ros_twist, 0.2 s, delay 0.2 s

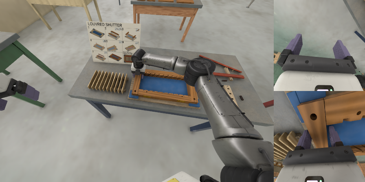R 649 -199 34, 0 0 -100, -50 -87 0, 55. L 501 323 290, 0 0 -100, 0 -100 0, 94. Base. Head -21 60. Camera 222 -24 586, 47 -18 -87, -36 -93 0

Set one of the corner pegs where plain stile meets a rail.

right_twist: {linear: {x: -0.027, y: -0.029, z: 0.106}, angular: {x: -0.01, y: -0.02, z: 0.02}}
right_gripper: {position: 0.055}
left_twist: {linear: {x: 0.000, y: 0.000, z: 0.000}, angular: {x: 0.00, y: 0.00, z: 0.00}}
left_gripper: {position: 0.094}
cmd_vel: {linear: {x: 0.000, y: 0.000}, angular: {z: 0.00}}
head: {pan: 0.00, tilt: 0.00}
